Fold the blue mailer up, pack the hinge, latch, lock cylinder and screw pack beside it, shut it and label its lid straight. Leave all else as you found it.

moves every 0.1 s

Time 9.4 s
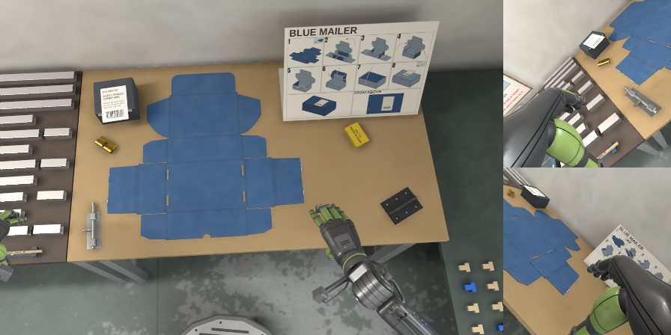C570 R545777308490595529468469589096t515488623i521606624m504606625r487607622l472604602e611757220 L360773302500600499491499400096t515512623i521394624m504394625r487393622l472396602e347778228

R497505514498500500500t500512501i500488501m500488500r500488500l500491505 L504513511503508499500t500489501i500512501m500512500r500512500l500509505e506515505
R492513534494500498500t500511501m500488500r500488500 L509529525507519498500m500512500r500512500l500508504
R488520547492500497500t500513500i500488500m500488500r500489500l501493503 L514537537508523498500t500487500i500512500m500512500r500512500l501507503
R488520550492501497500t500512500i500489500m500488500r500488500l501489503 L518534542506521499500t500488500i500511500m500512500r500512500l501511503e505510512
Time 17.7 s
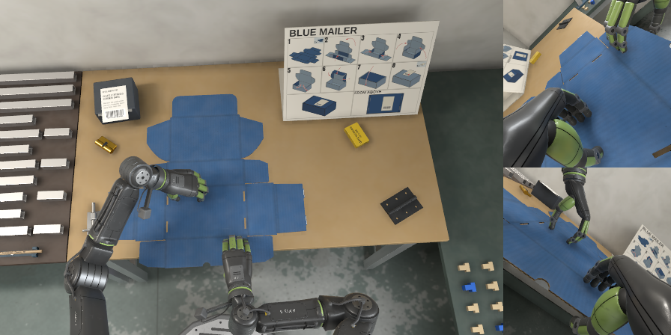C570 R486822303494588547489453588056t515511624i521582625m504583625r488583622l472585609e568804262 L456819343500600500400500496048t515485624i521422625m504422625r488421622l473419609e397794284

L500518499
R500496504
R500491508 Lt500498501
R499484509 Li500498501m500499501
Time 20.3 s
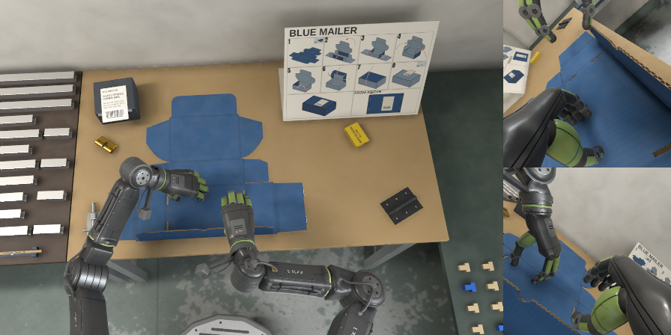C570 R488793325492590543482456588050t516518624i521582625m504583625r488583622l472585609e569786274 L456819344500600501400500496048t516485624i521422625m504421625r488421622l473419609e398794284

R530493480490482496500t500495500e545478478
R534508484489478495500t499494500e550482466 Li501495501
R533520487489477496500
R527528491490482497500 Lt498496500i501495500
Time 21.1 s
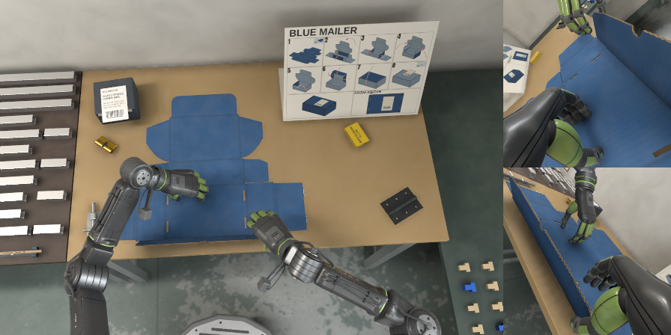C570 R507809314487598517441479578056t515512624i521582625m504583625r488583622l472585609e594781253 L456819344500600502400500496048t516485624i521422625m504422625r488421622l473419609e398794284

R497524505
R498514503 Li500495501
R499505502
hold
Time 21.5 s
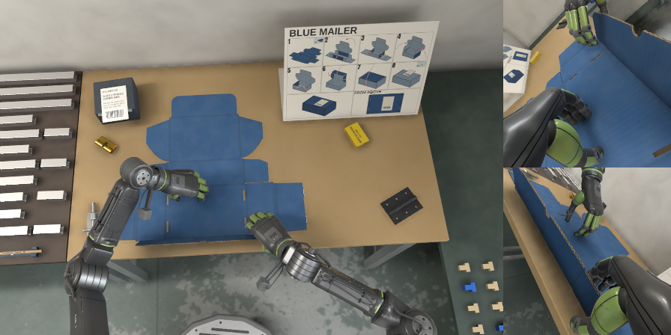C570 R507816315487598517441479578056t515512624i521582625m504583625r488583622l472585609e594784252 L456819343500600502400500496048t515485624i521422625m504422625r488421622l473419609e398794284

Lt498496500
hold
Li501494501
R499501502
R499501503 Lt498495500
R499501503 Lt497495500
hold
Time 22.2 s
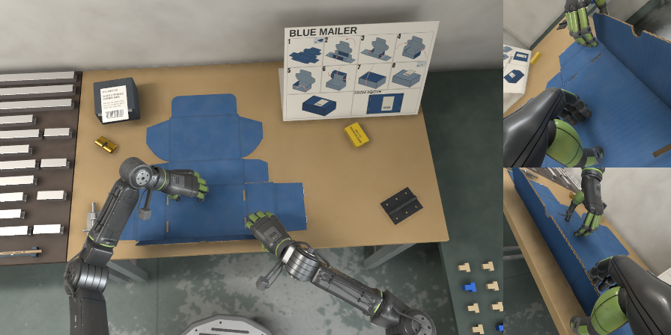C570 R506816316487598517441479578056t515512624i521582625m504583625r488583622l472585609e593784252 L456819343500600501400500496048t515485624i521422625m504422625r488421622l473419609e398794284

R500501502
hold
R501501504
R505500512499499500500
R506498519499496500500
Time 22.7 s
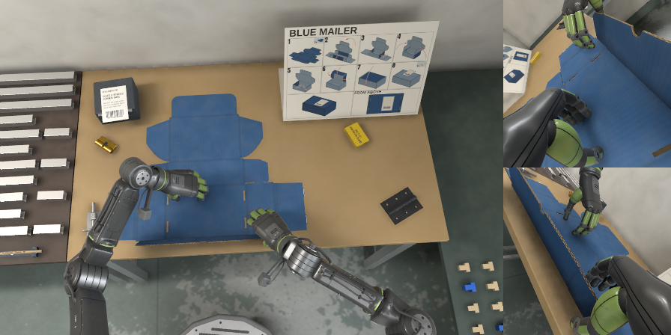C570 R508816319487598516440479577056t515512624i521582625m504583625r488583622l472585609e593783253 L456819343500600501400500496048t515485624i521422625m504422625r488421622l473419609e398794284

R499495523500490501500
R491492524501485501500
R486489523501482501500
R481489521501480501500
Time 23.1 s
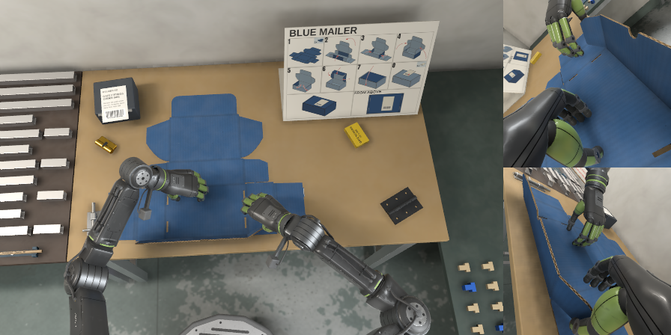C570 R504813328482598513424478561058t515510624i521582625m504583625r488583622l472585609e590780260 L456819343500600501400500496048t515485624i521422625m504422625r488421622l473419609e398794284

R477490517501479502500
R474491512501478502500
R472493506501478501500t500503500 Li501494500
R471496500500479500500e476499520
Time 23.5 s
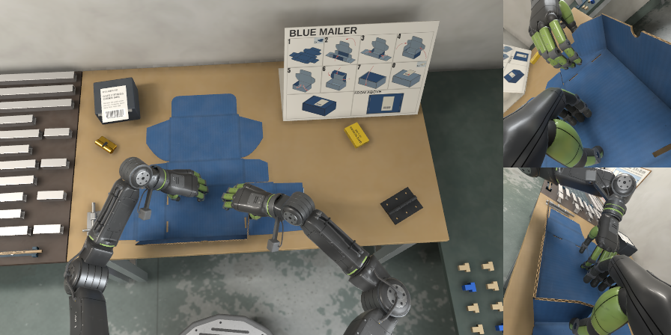C570 R492809331477597508409476533058t515510624i521582625m504583625r488583622l472585609e579780270 L456819343500600501400500496048t515485624i521422625m504422625r488421622l473419609e398794284

R472498495500481500500e477499517
R474501491499483501500t500503500e478502514
R476503487497487501500t500503500
R479505483495490501500t500503500 Lt496496500
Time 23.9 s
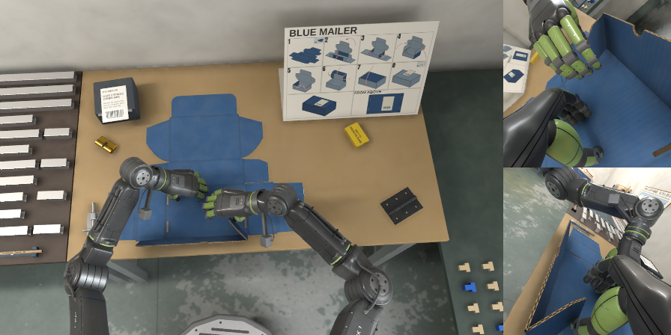C570 R480810326475597499404476511057t515511624i521582625m504583625r488583622l472585609e570780276 L456819343500600501400500496048t515485624i521421625m504422625r488421622l473419609e398794284

R483506480491494501500t500503500
R487507481490497501500
R493505490494499500500
Li500494501
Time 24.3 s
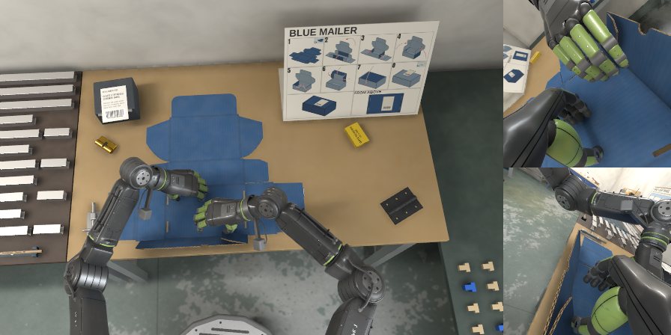C570 R476812319475596488403476509055t514513624i521582625m504583625r488583622l472585609e567782277 L456819343500600501400500496048t515485624i521421625m504422625r488421622l473419609e398794284

Rt501501500
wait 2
Rt502500500
Lt496496501i501494501
R501501501
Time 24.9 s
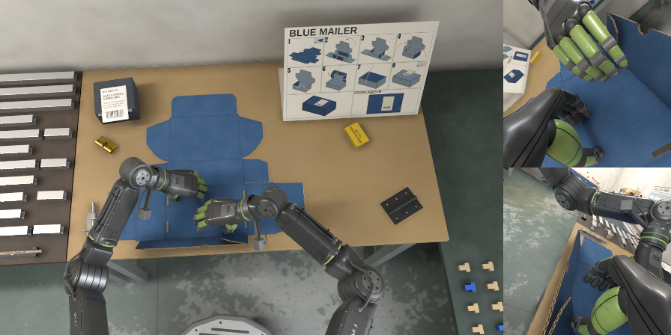C570 R476812319475596488403476510055t515513624i521582625m504583625r488583622l472585609e566782277 L456819343500600501400500496048t515484624i521422625m504422625r488421622l473419609e398794284

Rt502499500
Lt496497500
hold
Rt501498500
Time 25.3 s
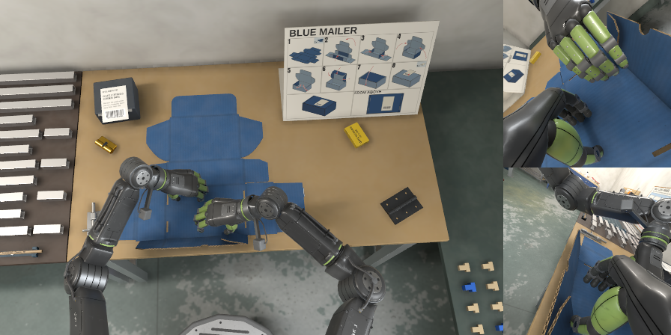C570 R476812319475596488403476510055t516512624i521582625m504583625r488583622l472585609e567782277 L456819343500600501400500496047t515484625i521422626m504422625r488421622l473419609e398794284

R501500501 Lt496497499
R504487504t500498500 Li501495500
R509469509
R513456512
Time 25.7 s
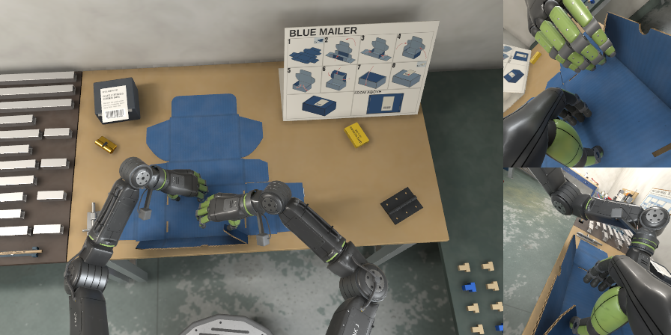C570 R479803321475596488403476510057t515511624i521582625m504583625r488583622l472585609e567779278 L456819343500600501400500496048t515485624i521422625m504422625r488421622l473419609e398794284

R514451512e503473507 Lt496497500
R510464509t500501500e502479505
R504485504e501490502
R501498502
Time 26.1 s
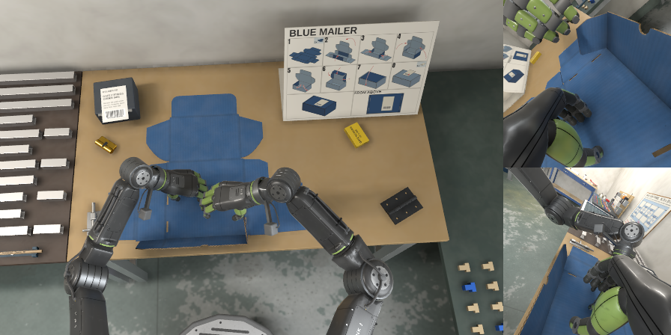C570 R482790324475596488403476510056t515511624i521582625m504583625r488583622l472585609e568771280 L456819343500600501400500496048t515485624i521422625m504422625r488421622l473419609e398794284

hold
hold
R500501501i500501500m500499500 Lm500499500
Rt499497501i499505501m500492498r500497499
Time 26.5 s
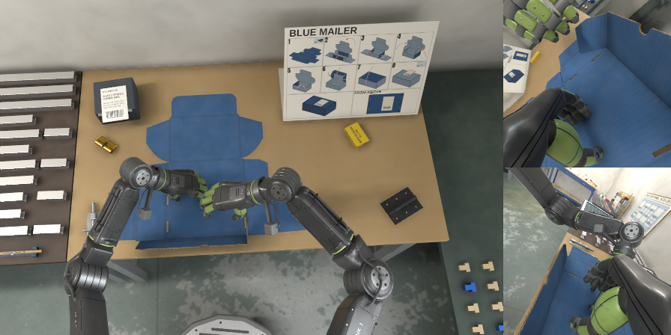C570 R482790324475596488403476510056t515511624i521583625m504582625r488583622l472585609e568771280 L456819343500600501400500496048t515485624i521422625m504422625r488421622l473419609e398794284

Rt499489501i497513501m500478487r500480492l502489500
Rt500482499i496518499m501467469r501463474l505468492
Rt501481498i496517497m502472457r502465457l507456468 Lt495497500
Rt500487498m502485466r500480459l504470455
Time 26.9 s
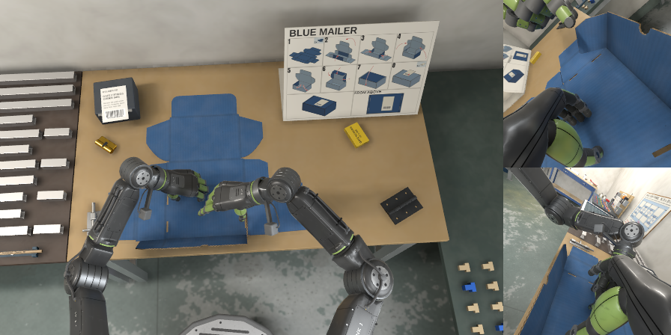C570 R482790324475596488403476510069t515491624i516604624m505545585r488542585l478542587e568771280 L456819343500600501400500496048t515485624i521422625m504421625r488421622l473419609e398794284

Rr500496475l501489466
Rm500499494r501499493
Rm500500498r501500498l501500497
Rr501500498l501500498 Lm501500500
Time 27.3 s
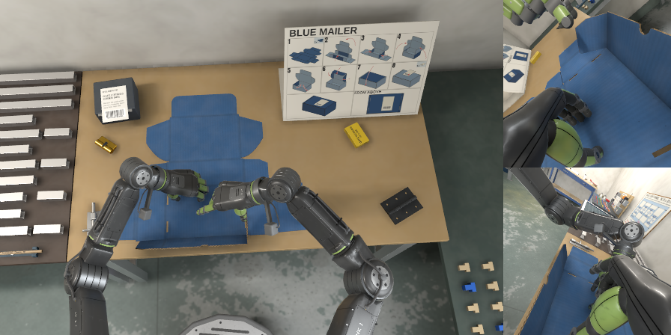C570 R482791324475596488403476510072t515488623i516606624m506543575r490540570l479538563e568771280 L456819343500600501400500496048t515485624i521422625m504421625r488421622l473419609e398794284

R504504508501500500500t500514501i499484501r500500496l501501496
R514511522503501498500t500516501i499482498r500500497
R522517534504503496500t500514498i500485494 Li501495501
R525519538505504495500t500510492i501487483 Lm499500500
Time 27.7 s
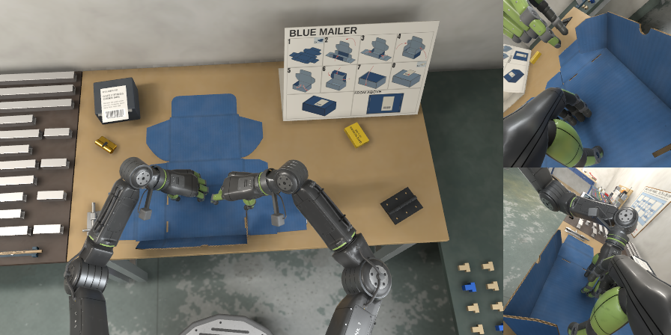C570 R489796334478597493403479512044t515505623i515585620m506543574r490540566l479539560e567771281 L456819343500600501400500496048t515485624i521422625m505421625r488421622l473419609e398794284

R525520538506504495500t501512484
R524520538506504495500t501509486i500497493
R524519538506504495500t500504492i500499498
R525519538506504495500t499501500i500498499 Li501494501
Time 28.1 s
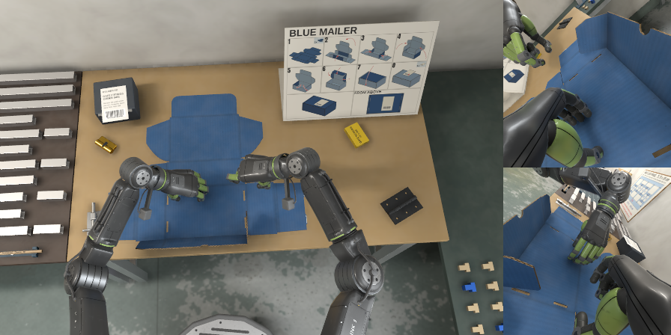C570 R501805351486599503402485516030t516515608i516578608m506543574r490540566l479539560e563771282 L456819343500600501400500496048t515485624i521422625m504421625r488421622l473419609e398794284

R524519536506504495500t499500499i500499499
R521520532505503495500t500501498
R517520527504503496500
R512520520503502497500
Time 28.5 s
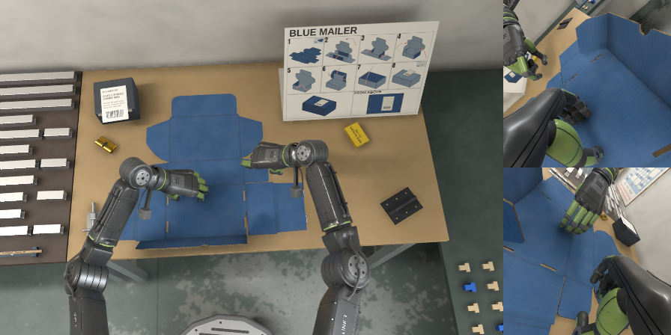C570 R510813363492599510402491519029t516516607i516577607m506543574r490540566l479539560e555770286 L456819343500600501400500496048t515485624i521422626m504421625r488421622l473419609e398794284

R507520512503501498500 Lt496497500
R503520506
R501519503
R499515501
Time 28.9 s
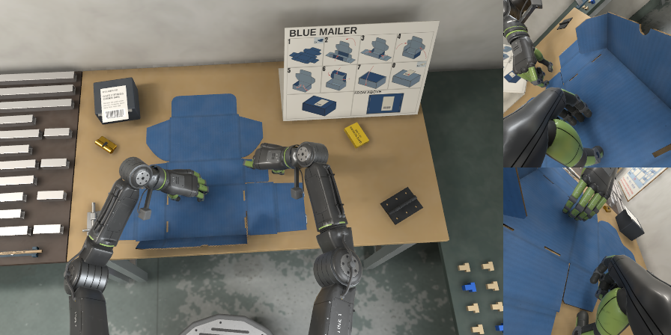C570 R511822365494599512402491519029t516516607i516577607m506543574r490540566l479539560e551772286 L456819343500600501400500496048t515485624i521422626m504421625r488421622l473419609e398794284

R498512501
R498511501 Li500494500
R499509501
R500505501
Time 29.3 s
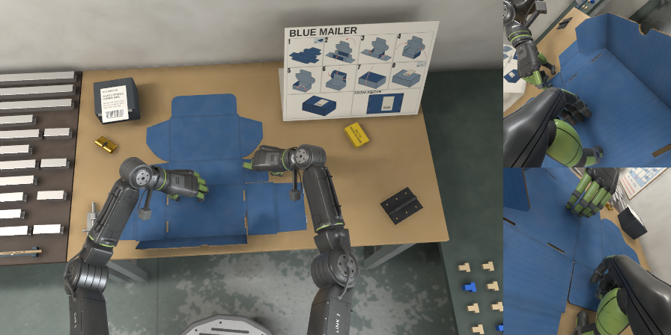C570 R510825365494599512402491519029t516517607i516577607m506543574r490540566l479539560e550774286 L456819343500600501400500496048t515485624i521422625m504421625r488421622l473419609e398794284

Li501494500
Lt497497500
hold
R500505500 Li501494501
R499504499e506500498
R498504498
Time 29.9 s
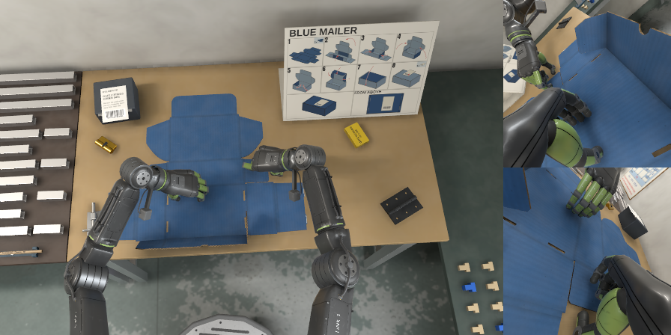C570 R510825365494599512402492519029t515517607i516577607m506543574r490540566l479539560e551773286 L456819343500600501400500496048t515485624i521422625m504421625r488421622l473419609e398794284

R496504499 Lt497497500
R494504499t502499500
R492504500 Lt498498500i501494501
R494503500
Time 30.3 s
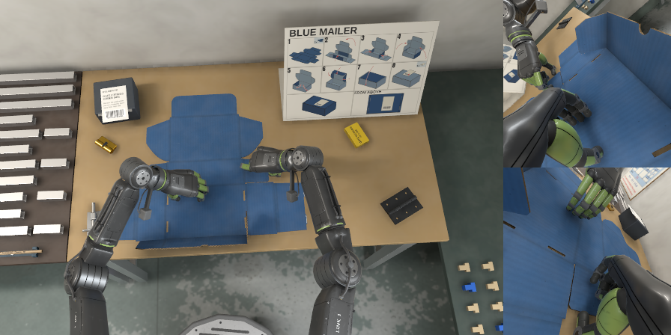C570 R508825365494599512402492519029t515516607i516577607m506543574r490540566l479539560e551774286 L456819343500600501400500496048t515485624i521422625m504421625r488421622l473419609e398794284

R496501500t502500500
R496498500499500500500
R496495500499500499500t503500500
R496492500499500498500t502501500
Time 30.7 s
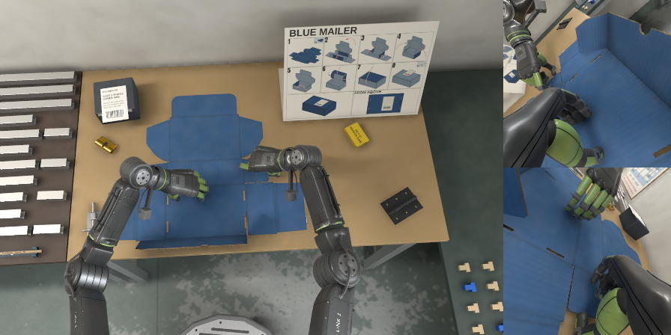C570 R508824365495599511402493520030t516515607i516577607m506543574r490540566l479539560e551773286 L456819344500600501400500496048t516485624i521422625m504421625r488421622l473419609e398794284

R495490500499500497500
R494489500499500497500t501502499 Lt497497500
R492488500499500497500
R490487500499500496500t501503498
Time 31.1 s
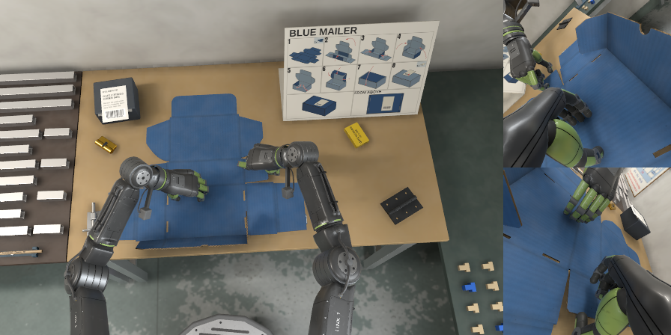C570 R507819365500599510402498520031t516515608i516577607m506543574r490540566l479539560e550770287 L456819344500600501400500496048t516485624i521422625m504421625r488421622l473419609e398794284

R487486500499500496500 Lt497496500
R485487499499500496500 Lt497496501i500492501
R482489499499500495500t501504498
R483493499498500496500
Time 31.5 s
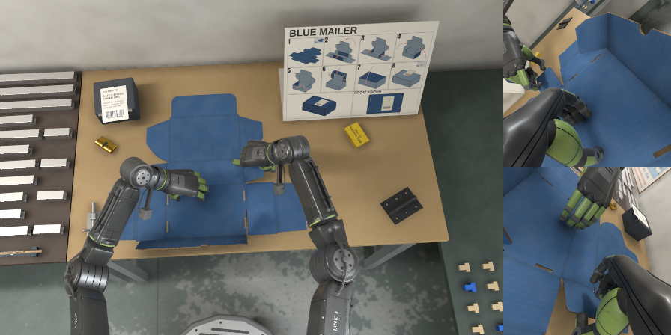C570 R504813365508599510402506520030t516515607i516577607m506543574r490540566l479539560e547765289 L456819343500600501400500496048t515485625i521422626m504421625r488421622l473419609e398794284

R488498500 Lt498496500i501492500
Rt501503498
Li501492500
hold
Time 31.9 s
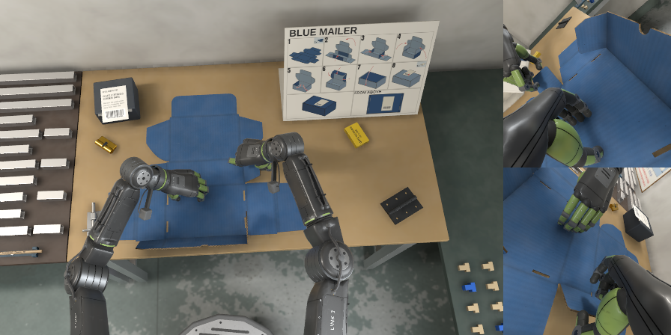C570 R502811364509599509402507520028t516517606i516577607m506543574r490540566l479539560e545764289 L456819343499600501400499496048t515485625i521422625m504421625r488421622l473419609e398794284

Rt501502499
R503503501501500504500
R514501501502500508500t501501499
R521505502502500511500
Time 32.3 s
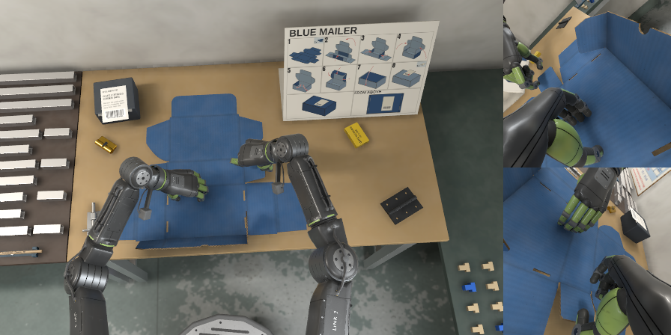C570 R504812364504599510402502520026t517519606i516577607m506543574r490540566l479539560e549766288 L456819343500600501400500496047t515483625i521420625m504421625r488421622l473419609e398794284

R521510503502500513500t499498501 Lt498498500
R515521503502500512500 L500519498
R508529503502500510500t499498501 Lt498499500i500494501
R502523502501500506500 Li500494501
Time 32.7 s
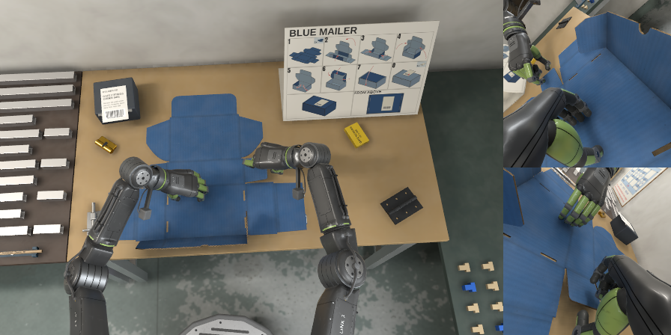C570 R510820365487598513403484519028t516517607i516577607m506543574r490540566l479539560e553774285 L456819343500600501400500496048t515484624i521421625m504421625r488421622l473419609e398794284

hold
hold
R500500501 Li500494500
hold
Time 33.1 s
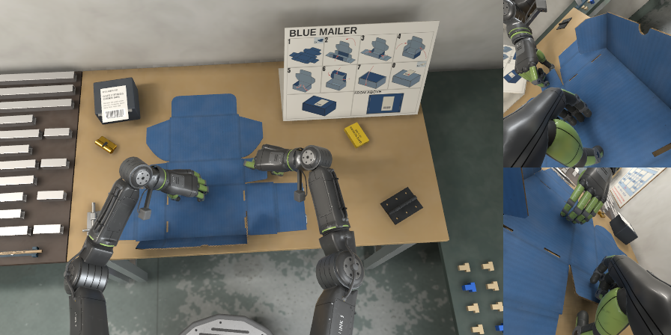C570 R510822365485598513403483519029t516517607i516577607m506543574r490540566l479539560e553775285 L456819343500600501400500496048t515485624i521421625m504421625r488421622l473419609e398794284

R497501501
R491501501 Lt499498500
R486501500
R484498500 Li501494501
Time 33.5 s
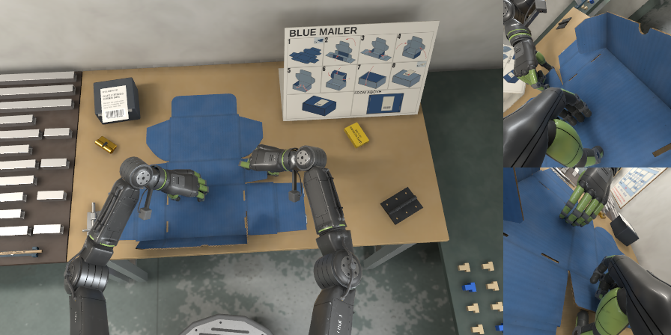C570 R506822365485598513403483519029t516517607i516577607m506543574r490540566l479539560e552775285 L456819343500600501400500496048t515485624i521422625m504422625r488421622l473419609e398794284

R485493500
R485486500e500492502
R482481500
R478480500 Li500494501
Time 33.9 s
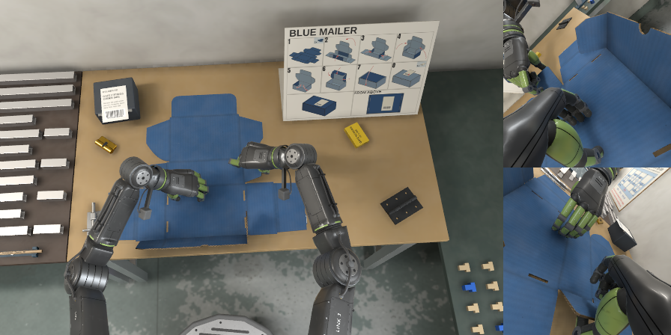C570 R498816365485598513403483519029t516516607i516577607m506543574r490540566l479539560e551773286 L456819344500600501400500496048t516485624i521422625m504422625r488421622l473419609e398794284

R472484499
R469491499
R468499499
R469507499t500500499 Lt498498501
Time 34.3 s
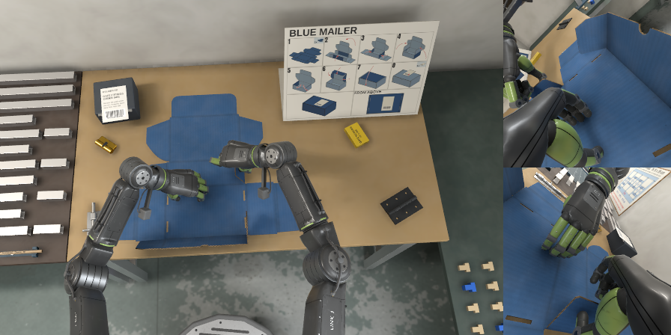C570 R485813364485598514403482519029t516516607i516577607m506543574r490540566l479539560e545771288 L456819344500600501400500496048t516485624i521422625m504421625r488421622l473419609e398794284

R473516500
R477523500 Lt498498501
R483522500
R492513501
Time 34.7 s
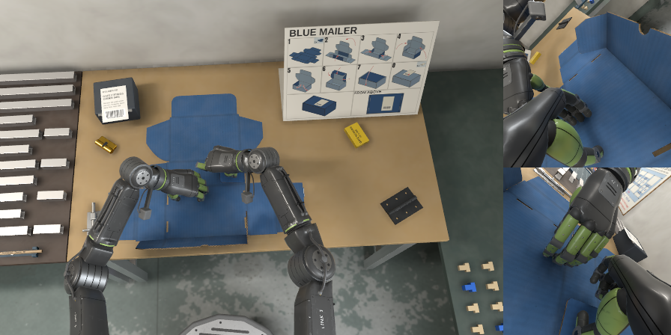C570 R476821364485598513403483519029t516517607i516577607m506543574r490540566l479539560e536774288 L456819343500600501400500496048t516484625i521421626m504421625r488421622l473419609e398794284

hold
hold
R506486501
R512472501
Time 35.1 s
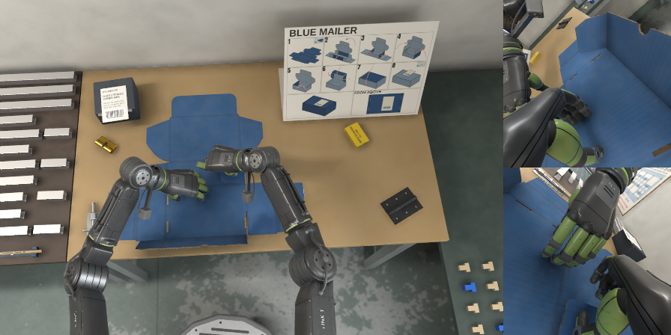C570 R477817364485598514403483519029t516517607i516577607m506543574r490540566l479539560e537774288 L456819343500600501400500496048t516484625i521421626m504422625r488421622l473419609e398794284

R518463501e520483502
R523461499499499500500e522480501
R530463495499498499500e526483499
R537468491498497499500e530487495 Lt499499500
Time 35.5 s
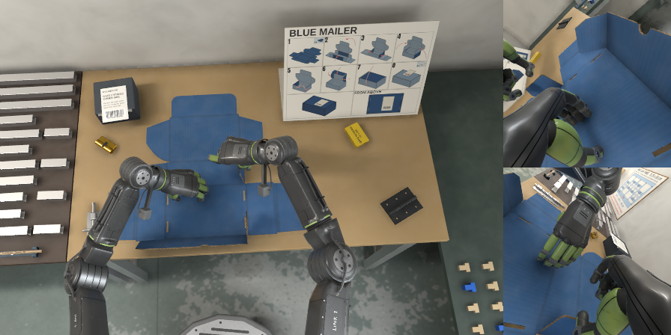C570 R488801362486598513403484518029t516517607i516577607m506543574r490540566l479539560e547766288 L456819343500600501400500496048t515484625i521422626m504421625r488421622l473419609e398794284

R543477485497495499500e534491492
R547488480497494498500 Li500494500
R550501477496493498500
R551510476496492498500
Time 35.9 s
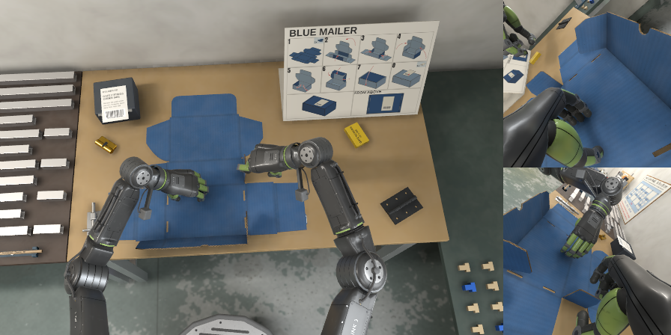C570 R510797353487599507401487509029t516517607i516577607m506543574r490540566l479539560e563765284 L456819343500600501400500496048t515485624i521422625m504422625r488421622l473419609e398794284

R551515476496492498500 Lt499499500
R550518477496493498500e530505482
R545524479497493498500e525507483
R539528482497494498500
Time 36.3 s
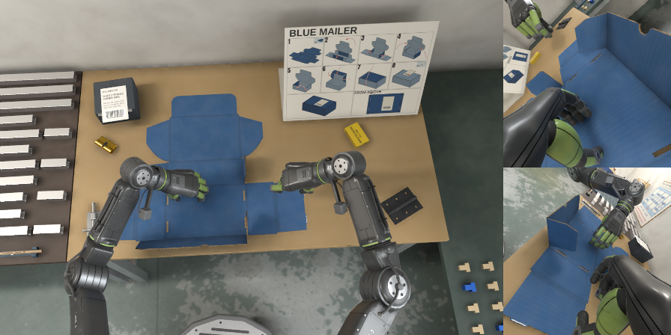C570 R531806342490599502401490499029t516517607i516577607m506543574r490540566l479539560e576769276 L456819343500600501400500496048t515485624i521422625m504422625r488421622l473419609e398794284

R528532487497496498500 Lt499498500
R519532492498497499500
R510530496
R504526499
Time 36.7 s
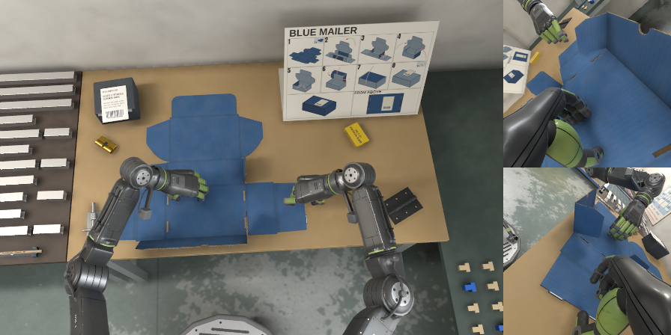C570 R538819338491600499401491496029t516517607i516577607m506543574r490540566l479539560e580775272 L456819343500600501400500496048t515485624i521422625m504422625r488421622l473419609e398794284

R499520501
R498514502 Lt499497501i500493501m501500501
R498511501
R498510501
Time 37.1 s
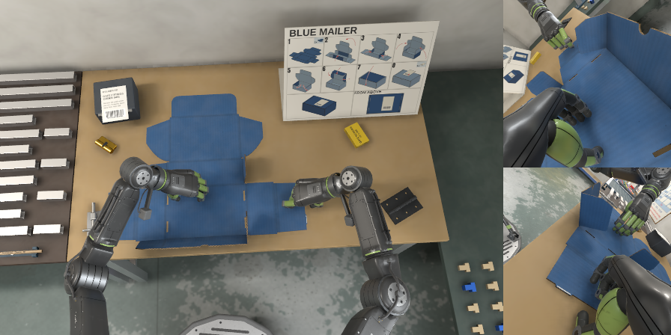C570 R538824338491600499401491496029t516517607i516577607m506543574r490540566l479539560e578778271 L456819343500600502400500496048t515485624i521422625m504422625r488421622l473419609e398794284

R498507501
hold
Rt500499500 Li501493501
Lm500499500
R498506501
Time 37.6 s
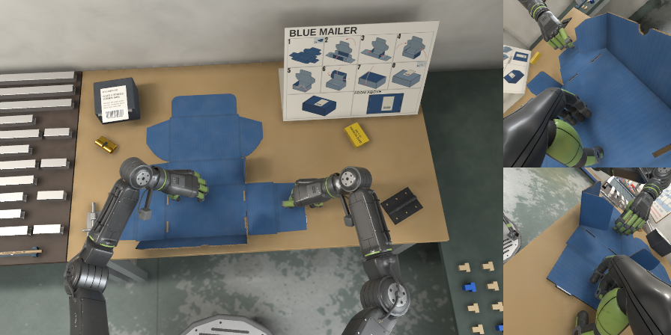C570 R538824338492600500400492496029t516517607i516577607m506543574r490540566l479539560e579778271 L456819343500600502400500496048t515485625i521422626m504422626r488421622l473419609e398794284

R496505501
R493504502
R491504502
R491504501 Li501492500m500501500
